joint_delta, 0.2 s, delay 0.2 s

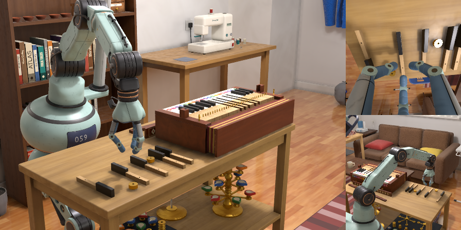R joints 20 39 66 5 66 -76, 563 -205 97, -1 2 -100, 58 81 1, 29, tips 0 -23 146, 20 11 147, -20 11 146. Torso joints 162. Base. Camera 1543 -1056 602, -66 69 -30, 73 69 -1

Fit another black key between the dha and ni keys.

R573647270503583119501i499500500m500500500
